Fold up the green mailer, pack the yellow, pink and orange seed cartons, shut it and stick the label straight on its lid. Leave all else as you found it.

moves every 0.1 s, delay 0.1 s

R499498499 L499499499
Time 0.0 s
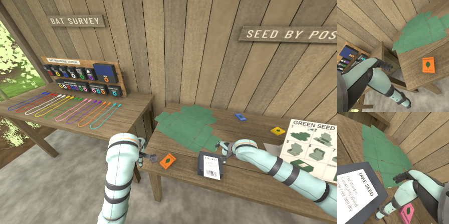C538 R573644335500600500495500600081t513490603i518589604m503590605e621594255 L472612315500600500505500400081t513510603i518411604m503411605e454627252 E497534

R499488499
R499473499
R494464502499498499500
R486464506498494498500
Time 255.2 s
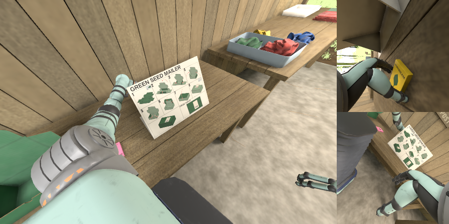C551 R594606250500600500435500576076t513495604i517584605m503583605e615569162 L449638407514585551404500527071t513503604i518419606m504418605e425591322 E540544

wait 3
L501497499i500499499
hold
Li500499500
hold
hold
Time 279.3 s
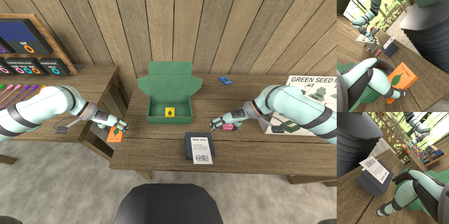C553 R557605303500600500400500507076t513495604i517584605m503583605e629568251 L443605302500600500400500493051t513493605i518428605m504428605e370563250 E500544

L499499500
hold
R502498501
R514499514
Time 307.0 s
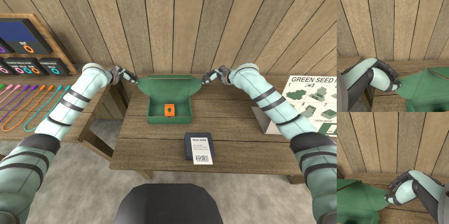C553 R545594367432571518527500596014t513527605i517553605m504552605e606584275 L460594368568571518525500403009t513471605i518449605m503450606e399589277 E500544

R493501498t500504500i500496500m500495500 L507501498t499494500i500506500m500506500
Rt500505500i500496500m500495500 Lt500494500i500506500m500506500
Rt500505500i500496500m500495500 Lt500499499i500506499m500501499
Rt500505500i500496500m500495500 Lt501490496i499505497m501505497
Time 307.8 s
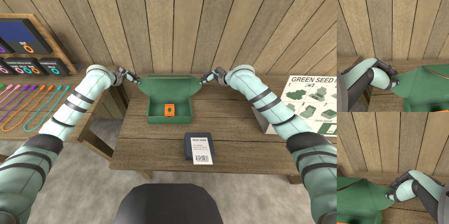C553 R543594367432571518526500596003t513531605i517545605m504548605e606584276 L461595367569571518525500403000t512465604i520457604m504454606e400590277 E500544

Rt504531484i499483490m501488495
Rt506540474i498477484m501484492 Lt508464476i498522486m501516490
Rt506538475
hold
Rt507536476
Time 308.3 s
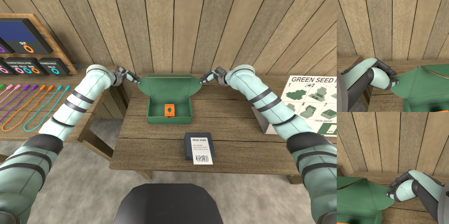C553 R543594367432571518526500596000t512535604i518543604m503546605e606584275 L462594367569571518525500403000t511465604i517457604m504454606e400590277 E500544

R501498498
R501498494500503500500 L499499494500497500500
R500499486500507500500 L499500486500493500500
R498501480500512500500 L501500480500488501500
R495501477500515500500 L505501477500484501500
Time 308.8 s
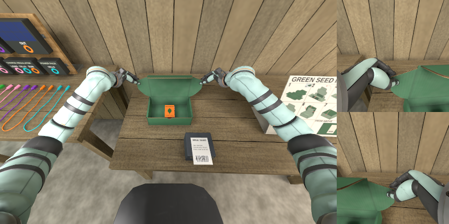C553 R543594363434571524534500594000t512535604i518543604m503546605e607587272 L462595364567571523532500405000t512465604i517457604m504454606e399592274 E500544

R491501480500516500500 L508501480500484500500
R488500486500514500500t508536476i498478486m501484490 L511501486500487499500
R485500490500511500500 L514500489500489499500
R484500490499510501500 L516501490499489500500
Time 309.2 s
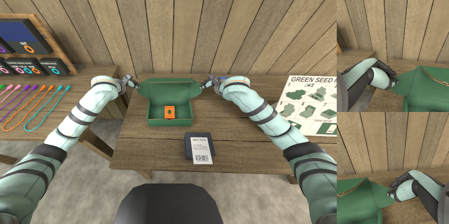C553 R540595357441571539554499584000t512536603i518544605m504545604e603592272 L464595357560571538553501415000t512464604i517456604m504455605e404598273 E500544

R485500491499511501500i498475485m500487493 L516501492499489500500
R485500495500511500500 L516500494500490500500i499524485m501513493
R484499497500510500500 L517500497500490500500
R483500497499510500500 L517500498499490500500
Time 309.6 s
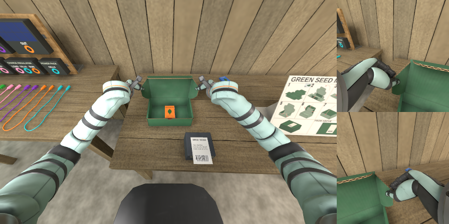C553 R536595355448570548567499574000t515535604i517545605m504543604e596596274 L468595355553571547566501425000t514465604i517455605m503457604e411602274 E500544

R481500498499509500500 L519500498499490499500
R478500499499508500500t502536476i499475485m500489494 L523501499499491499500t504464476i499525486m502511494
R480505493499505501500 L521506493499495499500
R486514481t502537475i499473484m500488493e486518487 L515515481i499528485m502512493
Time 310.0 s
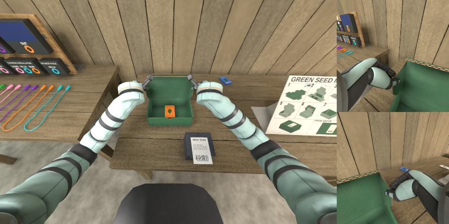C553 R531594354458571556579498561000t518535604i517547606m504544604e584601278 L473594355543571556578501438000t517464604i516452605m502457605e425605277 E500544

R490522474e495523477 L509522474
R492527475e503519477 L507527475
R492524483t500534477e507511484 L507525484i498532482m501515491
R493515494 L506515495
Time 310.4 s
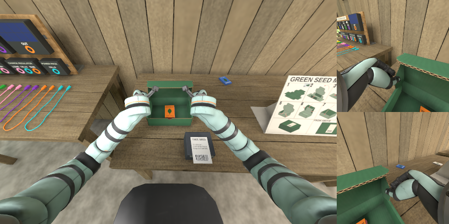C553 R529601345460570559581497559000t519538603i517550606m504546605e580609271 L475601345541570558580503441000t519461602i518448607m504454606e425612270 E500544

hold
hold
hold
hold
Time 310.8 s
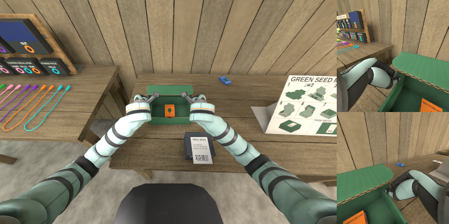C553 R528604343460571558581498559000t520538603i517551606m504546605e581610268 L476604343541571558580502440000t520462602i518448607m505454606e425613267 E500544

hold
R498516493t497528483i499473486m500488493e503508486 L503516493t497472483i498529485m500514492e488501493
R501528488t496522489i500477490m500491495e507512476 L500528488t496479489i498524489m499511494e481503485
R502522491t495516493i500482493m500493497e510506484 L498522491t495484493i499520492m500508496e483502488
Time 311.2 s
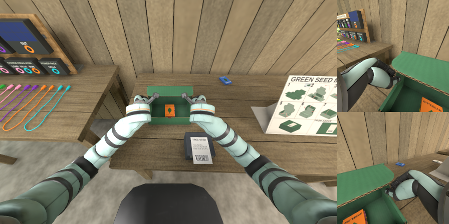C553 R529606342460571558581498559000t520538603i517551606m504546605e581612265 L475607342541571558580502440000t520462603i518448607m504455605e423613266 E500544

R503510496t495514494i500484494m499494497 L497511497t495487495i499517494m501499501
R502504499t496512495i500487495m499495498 L499505500t495489495i497516494m500492504
Rt496512496i498488496m499497499 Lt495489496i496514495m500497502
Rt496511496i499489496m500498499 Lt496490496i498512496m501500500
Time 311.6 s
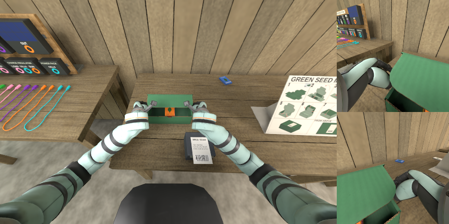C553 R530612339458571557580499560000t518535604i519550606m504545605e584614260 L474612340543570557579501439000t518464604i519449607m503460603e419614262 E500544

Rt497510496i500490497 L500501499t497491497i499511497
Rt498508497i500493498m500499499 Lt497492497i499510497
Rt499503499i499497499m500499500 Li499510497m500499500
Rt500499500i499500500m500501500 Lt497492497
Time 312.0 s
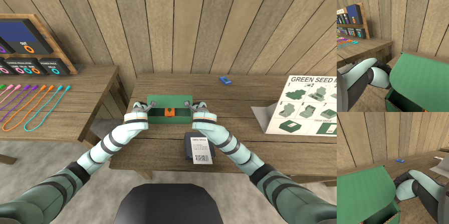C553 R530612339457571556579500561001t517534604i518550606m503545605e584614260 L474613339543571556579500438000t518464604i517449607m504460603e418614262 E500544

Rt500499500i499501500 Li500509497m499500500
Rt500498500i500502500m500502500 Lt497493497
R499500500500500500500t500498500i500502500m500503500
Rt499494500i500505499m500507500 Lt498493497
Rt498494500m500507500
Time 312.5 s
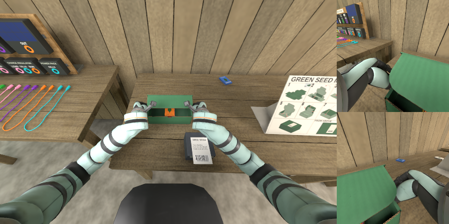C553 R530613339457571556579500561006t517532605i517553606m503547605e584614260 L474613339544571556579500438000t518465604i518449607m503460603e418614262 E500544

R500498499t497495500i501504499
Rt497497500i501500500
R500499498i500497500
R501501494i500497500
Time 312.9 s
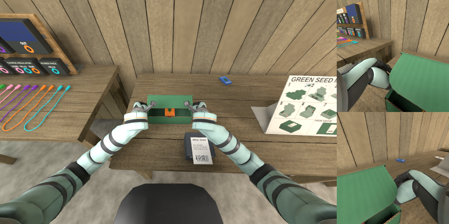C553 R530613339457571556579500561016t514526605i518557605m503553605e584614260 L474613339544571556579500438000t518465604i518449606m503460603e418614262 E500544

R502502489t499499500
R502503487
R501503488
R501502493
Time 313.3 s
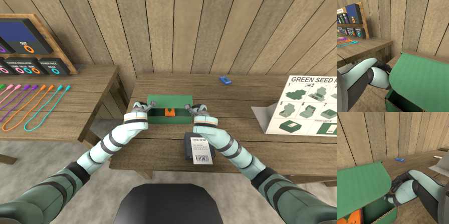C553 R530614335457571556579500561016t513525604i518554605m503553605e585615257 L474613339544571556579500438000t518465604i518449606m503460603e418614262 E500544

hold
hold
R517493496500498499500t500497500i500502500m500503500e519493498
R531487493501495496500t500491500i500508500m500509500e537486494
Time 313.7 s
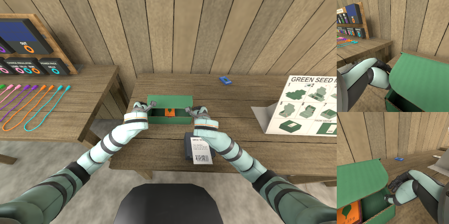C553 R531615334457571556579500561016t513525604i518554605m503553605e586616255 L474613339544571555579500438000t518465604i518449606m503460603e418614262 E500544

R524488495501487491500t500486500i500513500m500514500
R511490498502479487500t500483500i500517500m500517500
R504490500503476484500t500483500i500517500m500517500
R502489500502476484500e534461509
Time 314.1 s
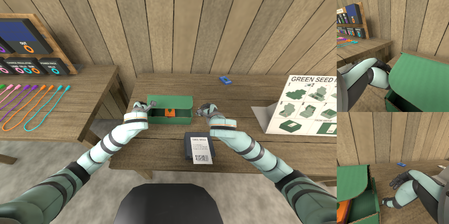C553 R540610332456575549565489575040t513513605i518566606m503566605e602606254 L474613339544571555579500438000t518465604i518449606m503460603e418614262 E500544

R501488499502475484500e531459509
R500488499502475484500e526460508
R500488499502476484500e522462508
R500488500502476484500
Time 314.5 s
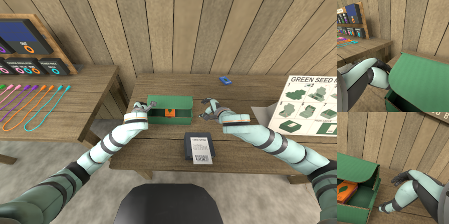C553 R541606332460585536528474592063t513502605i518577606m503578605e616590258 L474613339544571555579500438000t518465604i518449606m503460603e418614262 E500544

R499488500502475484500
R499488500503475485500
R498489500503475485500
R497488500502476484500
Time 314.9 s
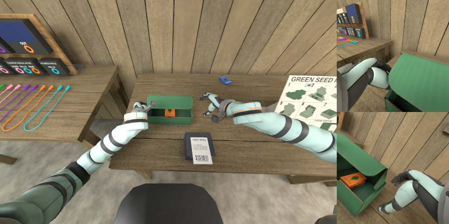C553 R541601331472593526480468593064t513501605i518577606m503578605e623570262 L474613339544571555579500438000t518465604i518449606m503460603e418614262 E500544

R496485501500479484500
R493482502497485486500
R483473507490499489500
R472465511485512490500
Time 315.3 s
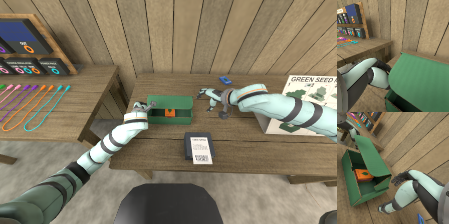C553 R540596332486597519451476584064t513501605i518577606m503578605e622560267 L474613339544571555579500438000t518465604i518449606m503460603e418614262 E500544

R462471513486514492500
R456482513490511494500
R454495512495506496500
R457505510
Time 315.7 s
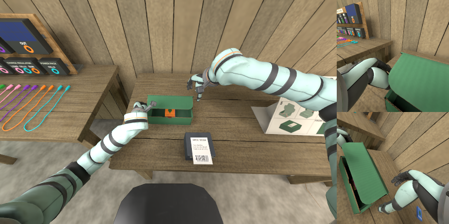C553 R523585338500600499466501594064t513501605i518577606m503578605e598550292 L474613339544571555579500438000t518465604i518449606m503460603e418614262 E500544

R474506505 Lt499492498i499508498m500501500
R492502501
R500500499500500501500
hold
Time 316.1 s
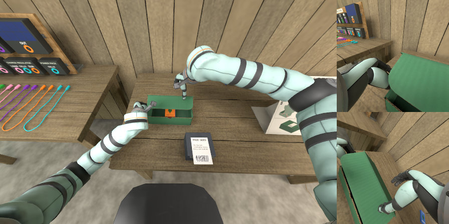C553 R513587340501600499466502594064t513501605i518577606m503578605e592551295 L474613339544571555578500438000t518465604i518449607m503461603e418614261 E500544

R500499499
R500500499t500502500i500498500m500497500
R500507498498501499500t500504500m500498500
R500514496495502498500t501518500i500489500m500494500 L500499500500500500500
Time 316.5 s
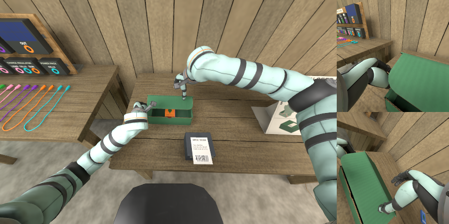C553 R513588340501600498466502594064t513501605i518577606m503577605e592552295 L474613339544571555578500438000t518464604i518449607m503461603e418614262 E500544

R500516496494503498500t500503500i500497500m500498500
R500516497496503499500t500514499i500491500m500493500
R500511497502501501500t499494499i500503499m501500500
R501505496509500503500i500503500
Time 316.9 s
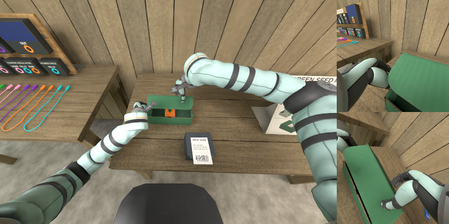C553 R514595339503600491470509595048t513511605i518571606m503573605e590554296 L474613339544571556579500438000t518464604i518449607m503461603e418614262 E500544

R501505496512500504500t500491500i500505500m500503500
R501504497512500503500t500493500
R501502498507500502500t500495500 Lt499494498i500508498m500499500
Lt498495498i500507498
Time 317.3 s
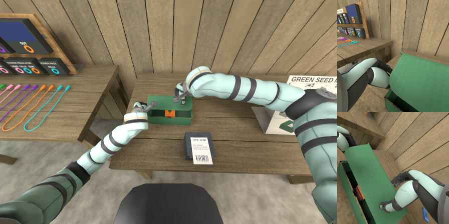C553 R514597338498600507470493595057t513505604i518575605m504573605e594559294 L474613339544571556579500438000t517464604i518449607m503461603e418614262 E500544

hold
hold
Rt500500501 Lt499497499i500503499
R500499499501500500500t500501500i500499499 Lt500499500i500499500
Rt500503500i500499500m500499500 Lt500501500i500499500m500499500
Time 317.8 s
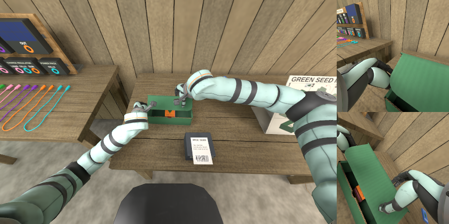C553 R514598338497600508470491595060t513502605i518575605m503574605e595560293 L474613339544571556579500438000t517465604i518449607m503460603e418614262 E500544

Rt500509500i500496500m500497500 Lt500502500i500498500m500498500
Lt500502500i500498500m500497500
Rt500509500i500495500m500497500 Lt500503500i500497500m500496500
Rt500507500i500494500m500498500 Lt498507500i500495499m500488501
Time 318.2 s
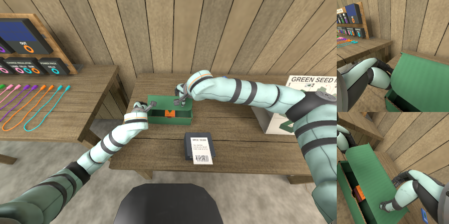C553 R514598338497600509470491595053t513507605i518574605m503571605e595560293 L474613339544571555578500438002t517467604i518446607m503458603e418614262 E500544

Rt500506500m500498500 Lt497507500i500499499m500486502
Rt500507500i500494500m500497500 Lt496508500i500501499m500490502
Rt500506500 Lt496506500m500497501
Rt500504500i500496500m500499500 L500499496500501500500t497505500i500502499m500500501
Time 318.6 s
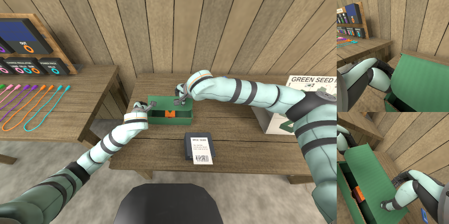C553 R514598338497600509470491595049t512509605i518572605m503569605e595560293 L474613339544571555578500438016t514474604i518444606m503445604e418614262 E500544

Rt500503500i500497500 L499501492500502500500t498503500
Rt500501500i500498500 L498503489500502500500t499501500
L498503488500502500500t500498500
Ri500499500 L499502491500502500500t501498500
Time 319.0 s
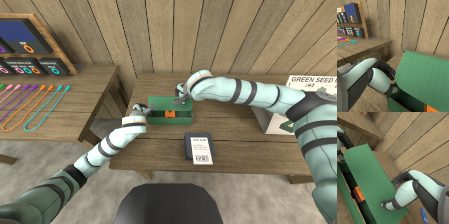C553 R514598338497600509470491595048t512509605i518572605m503569605e594560293 L474614336545571554577500436019t512477604i518446605m503446605e416614259 E500544

Rt501500500m500501500 L500500496t501498500
hold
hold
Rt500506499i500495500m500498500 L484495497e485495497
R500499498501500500500 L469489495e473491492
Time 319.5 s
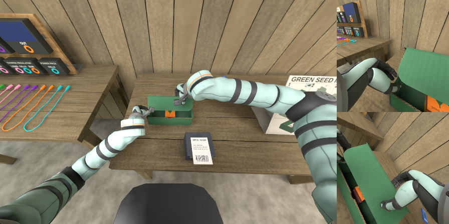C553 R514598338497600509470491595049t513509605i518572605m503569605e594560293 L473615334546571553576500435017t512475604i518446605m503446605e412614257 E500544

R499501498505500501500t500507499i500494500 L469480496e477491495
R500504497510500503500t500506500i500493500m500497500 L475472499e486491502
R501505497512500504500t500506500m500497500 L480468501e492492507
R502505497513500504500i500494500m500497500 L484468501e496493509
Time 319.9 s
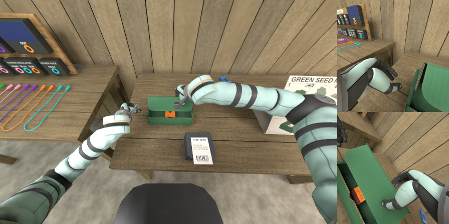C553 R514599338495599517471483594044t512512604i517570605m503567605e596562292 L461607333546571553576500435017t512475604i518446605m503446605e406611256 E500544

R501506497514500505500t501506500i500494500m500497500 L491480501
R501507496516500505500 L497492500
R501508496517500505500t501506499i500495499m500498499
R501507497516500505500t501507499i500495499m500497499
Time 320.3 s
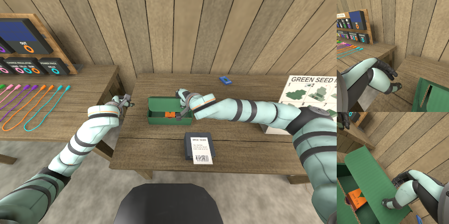C553 R514602338488591540473458587038t512515604i518566605m503564605e600574286 L456598334546571553576500435017t512475604i518446605m503446605e404609258 E500544

R501505498510500504500
Rt501504500m500499500
R500500500501500500500t501502500i500497500
Rt501501500i500498500
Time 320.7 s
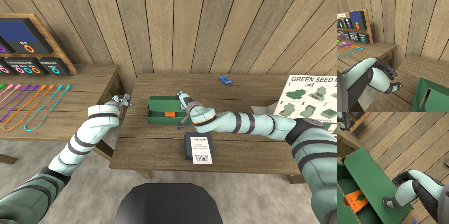C553 R514603337484585550475447581035t512517604i518565605m503563604e601578284 L456598334546571554576500435017t512475604i518446605m503446605e404609258 E500544

R500501500502500500500t501500500i500499500e500499500 L500499499500502501500
R501507496507499502500m500500501e503508494 L497498499502512505500
R501514491512498504500t501500500e506519486 L494496498503522510500
R501515491513498505500 L493496498503526512500
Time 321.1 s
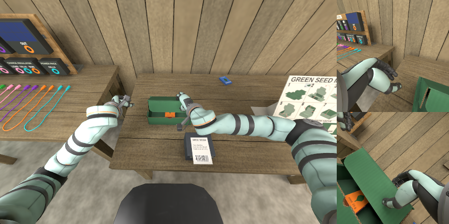C553 R514605337483582554475443578036t513516604i518565605m503563605e601579283 L456598334548572551570503429017t512475604i518446605m503446605e399606257 E500544

R501514492512499504500 L493495498503528512500
R501515493511500503500 L493495498503528512500
R500515494510500503500i500499500 L493495498504528512500
R500510496506500502500 L494495498504528512500
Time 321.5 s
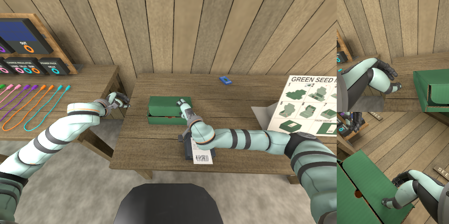C553 R514611334478570567477429567037t513515604i518566605m503564606e603588276 L453597333551579533534517408017t512475604i518446605m503446605e383591254 E500544

R500503498502500501500 L495495499503526511500
Rt499500500 L496496499502516506500
hold
hold
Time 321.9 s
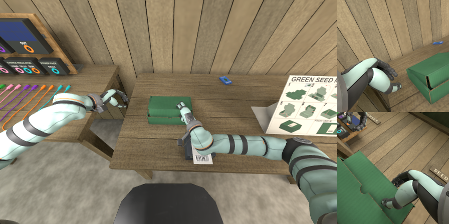C553 R514613333476566571479425563038t513514604i518566605m503564606e603591274 L451596332548586520497524403017t512475604i518446605m503446605e374578251 E500544

Rt500501500
R501499500500500500500 L501499499500501501500
R500500498496500498500t500501500i500499500m500499500 L499500494501507503500
R498500496491500497500t500499500i500501500m500501500e498492507 L497502489501513506500
